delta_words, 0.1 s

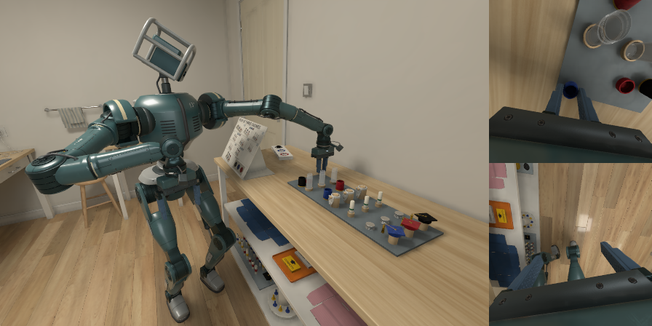R -223 376 624, 0 100 0, -73 0 -69, 110. L 376 441 1050, 0 100 0, -89 0 -46, 27. Base. Camera 484, -2 34 94, 100 5 0

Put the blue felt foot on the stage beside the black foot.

R right 0 L left 14 up 19 away 41 tipaway 0 close 1 B500500500
